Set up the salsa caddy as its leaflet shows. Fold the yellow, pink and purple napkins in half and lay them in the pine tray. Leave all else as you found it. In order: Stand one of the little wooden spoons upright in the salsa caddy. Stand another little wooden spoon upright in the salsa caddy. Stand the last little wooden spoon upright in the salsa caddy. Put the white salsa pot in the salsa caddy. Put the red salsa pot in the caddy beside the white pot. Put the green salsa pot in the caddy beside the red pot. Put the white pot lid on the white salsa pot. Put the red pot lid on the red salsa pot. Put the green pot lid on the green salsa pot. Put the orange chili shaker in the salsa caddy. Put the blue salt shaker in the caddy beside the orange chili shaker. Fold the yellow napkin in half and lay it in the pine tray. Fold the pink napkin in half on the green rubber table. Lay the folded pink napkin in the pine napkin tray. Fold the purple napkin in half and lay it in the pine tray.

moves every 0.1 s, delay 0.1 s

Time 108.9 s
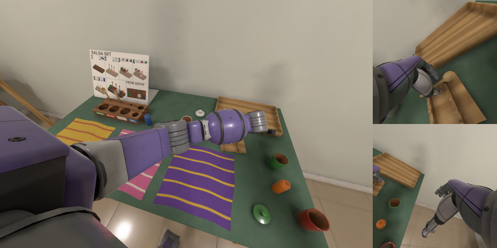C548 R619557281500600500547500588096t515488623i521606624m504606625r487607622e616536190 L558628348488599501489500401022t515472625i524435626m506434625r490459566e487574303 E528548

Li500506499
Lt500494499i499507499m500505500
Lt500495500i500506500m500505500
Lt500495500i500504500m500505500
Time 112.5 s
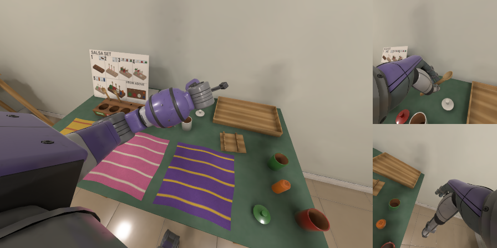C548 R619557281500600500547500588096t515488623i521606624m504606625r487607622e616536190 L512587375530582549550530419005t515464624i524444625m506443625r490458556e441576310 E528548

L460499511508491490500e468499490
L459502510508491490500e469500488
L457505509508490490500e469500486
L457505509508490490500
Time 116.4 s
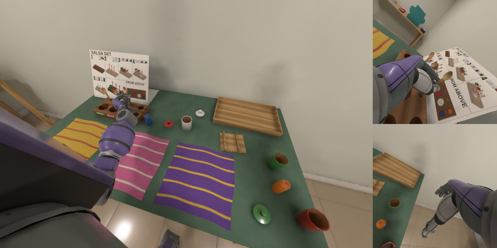C548 R619557281500600500547500588096t515488623i521606624m504606625r487607622e616536190 L411608400514517597599497486005t515464624i524444625m506443625r490457556e431600276 E528548

L500503500e509503500
L500504500e509502500
L500505500e509502500
L500504500e509502501
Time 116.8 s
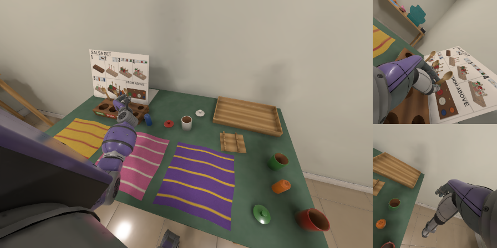C548 R619557281500600500547500588096t515488623i521606624m504606625r487607622e616536190 L411610400514517598599497486005t515464624i524444625m506443625r490457556e435601276 E528548

L500504500e509502501
L500504500e509502501
L500505500e509502501
L500504500e509501501
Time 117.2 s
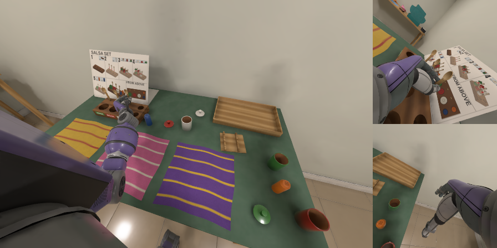C548 R619557281500600500547500588096t515488623i521606624m504606625r487607622e616536190 L411611400514517598599497486005t515464624i524444625m506443625r490457556e438601276 E528548

L500503500e509501501
L500504500e510501501
L500504500
L500503500
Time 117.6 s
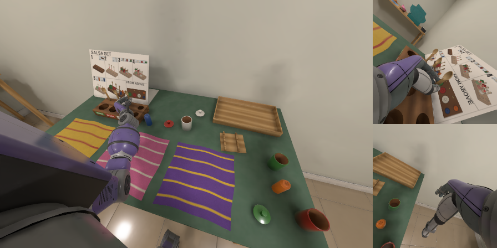C548 R619557281500600500547500588096t515488623i521606624m504606625r487607622e616536190 L411613400514517597599497486005t515464624i524444625m506443625r490457556e442602277 E528548

hold
hold
hold
Lt501494498i499503499m500503499
Lt500499500i500501500m500501500
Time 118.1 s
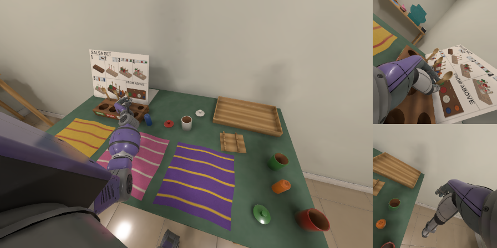C548 R619557281500600500547500588096t515488623i521606624m504606625r487607622e616536190 L411614399514517598599497486005t515464624i524444625m506443625r490457556e443602277 E528548

Lt500501500i500499500m500499500
Lt500501500i500498500m500498500
Lt500502500i500497500m500497500
Lt500502500i500497500m500497500
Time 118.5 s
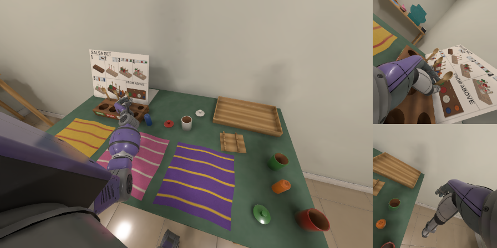C548 R619557281500600500547500588096t515488623i521606624m504606625r487607622e616536190 L411614399514517598599497486010t514466625i524442625m506441625r490457556e443602277 E528548

Lt500506500i500493500m500494500r500502504
Lr500501505
Lt501504500r500501505
Lr500501505
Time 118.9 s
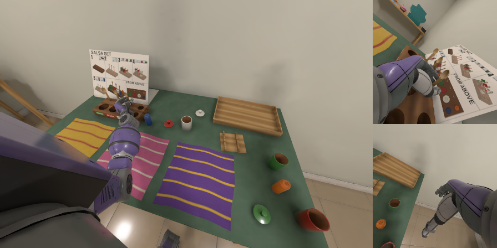C548 R619557281500600500547500588096t515488623i521606624m504606625r487607622e616536190 L411614399514517598599497486021t514471625i524435625m506435625r490458560e443602277 E528548

Lr500501504
Lr500501504
hold
hold
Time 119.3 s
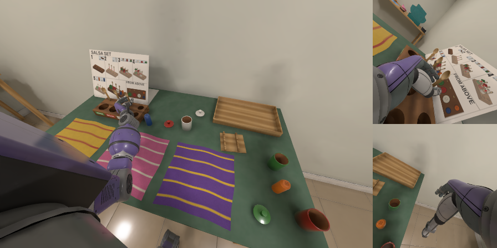C548 R619557281500600500547500588096t515488623i521606624m504606625r487607622e616536190 L411614399514517598599497486022t515472625i524435625m506435625r490459566e443602277 E528548

hold
hold
L499496490t500502500i500497500m500497500
L498491479t500508500i500492500m500491500
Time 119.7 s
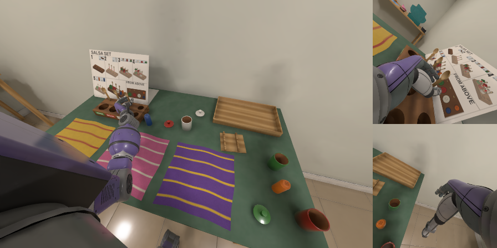C548 R619557281500600500547500588096t515488623i521606624m504606625r487607622e616536190 L411613398514517598599497486023t515473625i524434625m506434625r490459566e442602275 E528548

L500487471499501501500t500513500i500487500m500486500
L505483470497503503500t500517500i500484500m500484500
L513483476494507507500t500517500i500483500m500484500
L520484485492510510500e463492481
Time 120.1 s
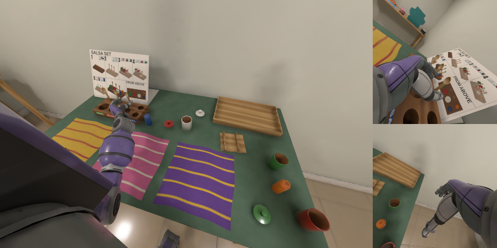C548 R619557281500600500547500588096t515488623i521606624m504606625r487607622e616536190 L413607386518523596598501481060t515490625i524416626m506416625r490459566e433604262 E528548

L524485490491511511500
L525486492491512510500
L527485492490512511500
L526485492490511511500
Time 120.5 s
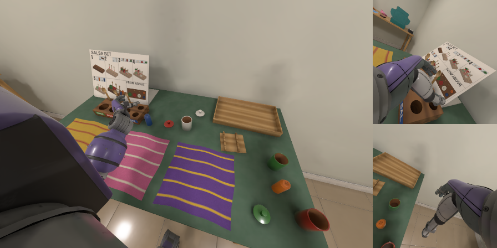C548 R619557281500600500547500588096t515488623i521606624m504606625r487607622e616536190 L423602382527537589594511467071t515496625i524410626m506410625r490459566e422601259 E528548

L526485492490511511500e470482507
L527485492490512511500e471480511
L527486492490512511500e475480514
L527486492490512510500e479480517
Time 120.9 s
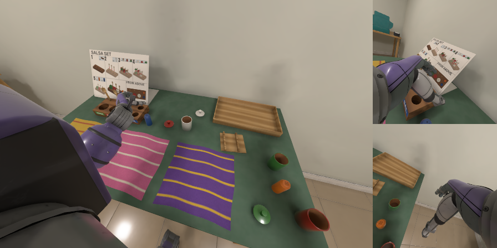C548 R619557281500600500547500588096t515488623i521606624m504606625r487607622e616536190 L435596378533554577584520450071t515496625i524410626m506410625r490459566e410593261 E528548

L528487492490511510500e483480520
L528489493490511511500
L528492494490511511500
L529494494490511510500
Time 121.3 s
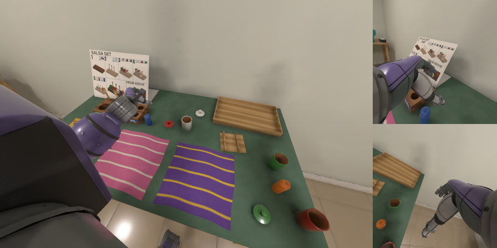C548 R619557281500600500547500588096t515488623i521606624m504606625r487607622e616536190 L449592374534572560569524432071t515496625i524410626m506410625r490459566e402584272 E528548

L530496494490512510500
L530498494490512511500
L531500495490511511500e507488529
L531502496490511511500e511491528
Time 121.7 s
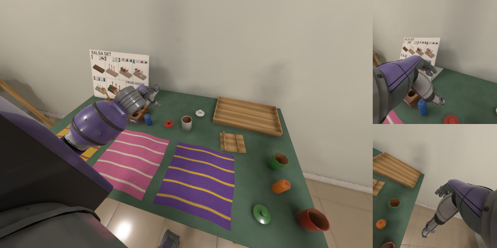C548 R619557281500600500547500588096t515488623i521606624m504606625r487607622e616536190 L462592371530585543553523418071t515496625i524410626m506410625r490459566e404579284 E528548

L532504496490511511500e517495527
L533504495490511510500
L532504495490511510500
L533505495490512511500
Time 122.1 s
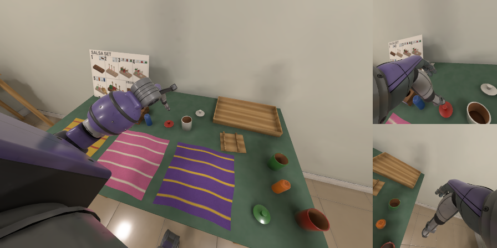C548 R619557281500600500547500588096t515488623i521606624m504606625r487607622e616536190 L473594368523593528538518409071t515496625i524410626m506410625r490459566e410578292 E528548

L533505495490512511500
L532505495490511510500
L532505496490511510500
L532507495491511510500
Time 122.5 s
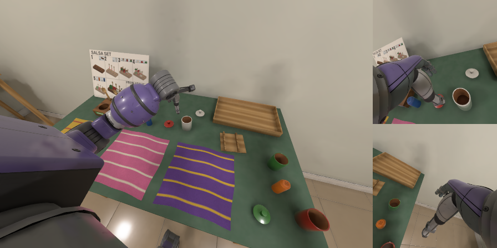C548 R619557281500600500547500588096t515488623i521606624m504606625r487607622e616536190 L487596366510599510519508402071t515496625i524410626m506410625r490459566e423578302 E528548

L527517495493508508500
L521526495495505505500
L513526496
L507522497
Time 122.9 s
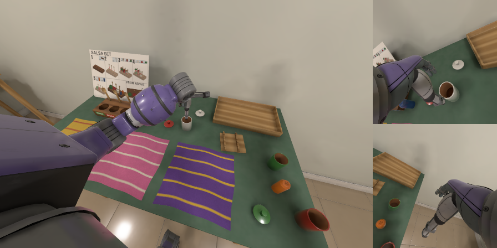C548 R619557281500600500547500588096t515488623i521606624m504606625r487607622e615536190 L498605363500600500508500400071t515496625i524410626m506410625r490459566e435580305 E528548

L502513498
L500504500500500500500
L500500500
hold
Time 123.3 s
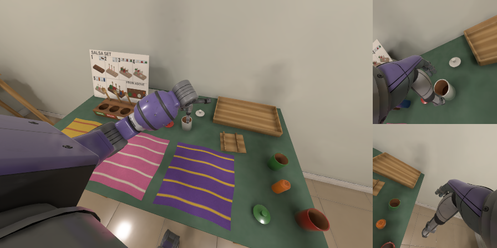C548 R619557281500600500547500588096t515488623i521606624m504606625r487607622e616536190 L498609363500600500508500400071t515496625i524410626m506410625r490459566e435581304 E528548

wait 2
L500504500
L500508500e497500500
L500512501
L500514501
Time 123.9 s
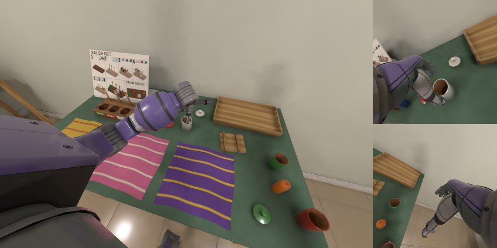C548 R619557281500600500547500588096t515488623i521606624m504606625r487607622e616536190 L498611363500600500508500400071t515496625i524410626m506410625r490459566e435581304 E528548

L500516500
L500516500
L500513500
L500509500
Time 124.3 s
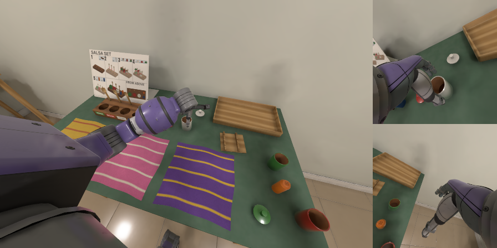C548 R619557281500600500547500588096t515488623i521606624m504606625r487607622e616536190 L498618363500600500508500400071t515496625i524410626m506410625r490459566e435583302 E528548

L500504501
hold
hold
hold
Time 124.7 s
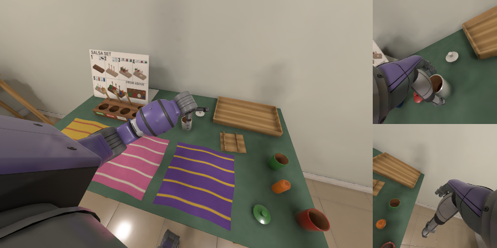C548 R619557281500600500547500588096t515488623i521606624m504606625r487607622e616536190 L498619363500600500508500400071t515496625i524410626m506410625r490459566e435583302 E528548

Lt500497500i500504500m500505500
hold
Li500504500m500505500
Lt500497500i500504500m500505500
Li500504500m500505500
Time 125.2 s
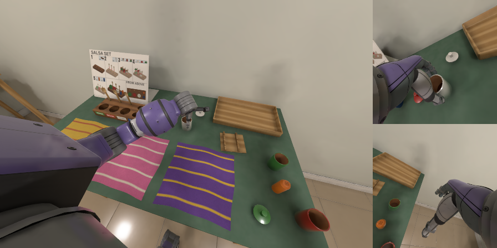C548 R619557281500600500547500588096t515488623i521606624m504606625r487607622e616536190 L498619363500600500508500400064t515494625i524414626m506416625r490459566e435583302 E528548

Lt500497500i500505500m500505500
Lt500497500i500505500m500505500
Lt500497500i500505500m500505500
Lt500497500i500505500m500499500
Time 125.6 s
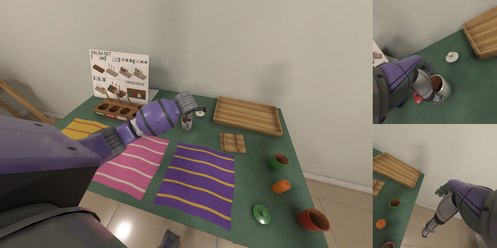C548 R619557281500600500547500588096t515488623i521606624m504606625r487607622e616536190 L498619363500600500508500400053t515490625i524421626m506422625r490459566e435583302 E528548

Lt500496500i500505500
Lt500501500i500506500
Lt500494499i499504499m500505499r500500499
Lt501486498i499506498m500509498r500500497
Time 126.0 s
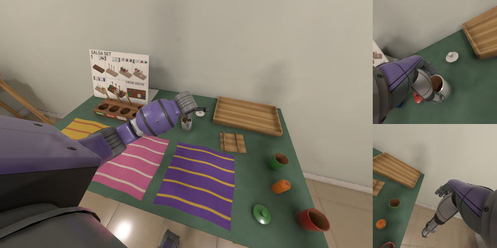C548 R619557281500600500547500588096t515488623i521606624m504606625r487607622e616536190 L498619363500600500508500400052t515490625i524424626m506420625r490459566e435583302 E528548

Lt502478497i499509498m500511498
Lr500500497
Lt501479497i499511499m500511498r500500497
Lr500500497
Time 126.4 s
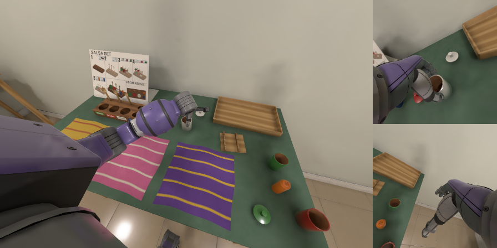C548 R619557281500600500547500588096t515488623i521606624m504606625r487607622e616536190 L498619363500600500508500400049t515487624i524424625m506423625r490459562e435583302 E528548

Lr500500497
hold
L500495500r500499497
L500486499
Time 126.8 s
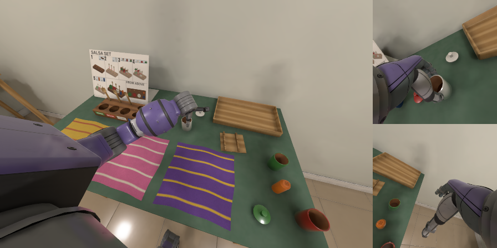C548 R619557281500600500547500588096t515488623i521606624m504606625r487607622e616536190 L498618363500600500508500400048t515488624i524425626m507423625r490459559e435583302 E528548

L500476500
L500467500r500499499
L497463500
L493463501
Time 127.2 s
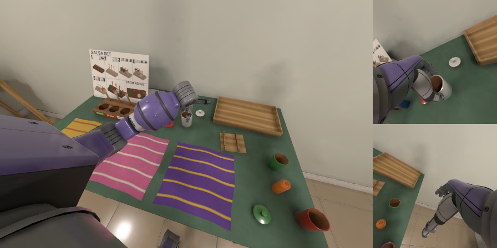C548 R619557281500600500547500588096t515488623i521606624m504606625r487607622e616536190 L498606363500600500508500400048t515488624i524425626m507423625r490458557e435580305 E528548

L485467503500499500500e491485509
L474476505500495500500
L467486507500493500500
L463493507500492500500
